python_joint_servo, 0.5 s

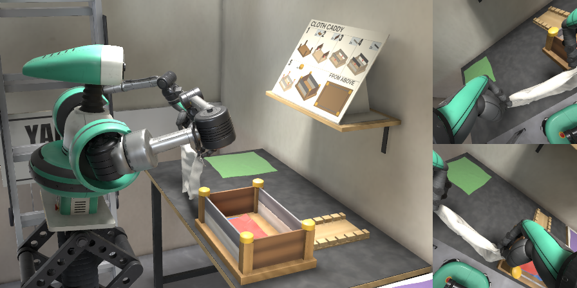R joints 116 24 -94 111 -95 80 -90, 415 50 1032, -25 11 -96, 97 2 -25, 0, tips 13 40 121, 23 45 124, 4 50 122, -10 43 56, -22 42 51. L joints 93 77 -70 126 86 -84 51, 416 234 1034, -25 -11 -96, -97 2 25, 0, tips 12 -47 119, 22 -41 122, 6 -59 122, -10 -43 56, -22 -42 51. Torso joints 244. Base. Camera -191 -1497 1660, 37 87 -34, 92 -39 2
right.servo_j([2.018, 0.424, -1.636, 1.935, -1.660, 1.402, -1.576])
right.gripper.move(0.000)
right.move_thumb(0.013, 0.040, 0.121)
right.move_index(0.023, 0.045, 0.124)
right.move_middle(0.004, 0.050, 0.122)
right.move_ring(-0.010, 0.043, 0.056)
right.move_little(-0.022, 0.042, 0.051)
left.servo_j([1.619, 1.344, -1.215, 2.207, 1.497, -1.473, 0.890])
left.gripper.move(0.000)
left.move_thumb(0.012, -0.047, 0.119)
left.move_index(0.022, -0.041, 0.122)
left.move_middle(0.006, -0.059, 0.122)
left.move_ring(-0.010, -0.043, 0.056)
left.move_little(-0.022, -0.042, 0.051)
torso.move(0.244)
base.move(0.000, 0.000, 0.000)

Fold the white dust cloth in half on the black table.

right.servo_j([1.982, 0.417, -1.682, 1.904, -1.749, 1.350, -1.587])
right.move_thumb(0.019, 0.067, 0.107)
right.move_index(0.017, 0.029, 0.115)
right.move_middle(0.005, 0.038, 0.116)
right.move_little(-0.021, 0.041, 0.051)
left.servo_j([1.565, 1.325, -1.244, 2.173, 1.412, -1.387, 0.877])
left.move_thumb(0.019, -0.066, 0.108)
left.move_index(0.017, -0.029, 0.115)
left.move_middle(0.006, -0.049, 0.117)
left.move_little(-0.021, -0.042, 0.051)
